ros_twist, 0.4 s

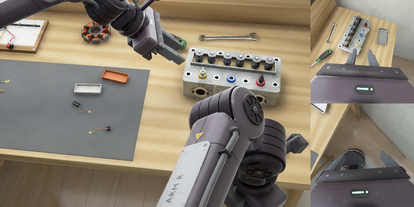R 565 -242 166, 0 0 -100, 0 -100 0, 110. L 708 115 184, 57 -36 -74, -53 -85 0, 34. Camera 286 -410 875, 34 51 -79, 80 -60 -4

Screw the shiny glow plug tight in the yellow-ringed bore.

finished: true
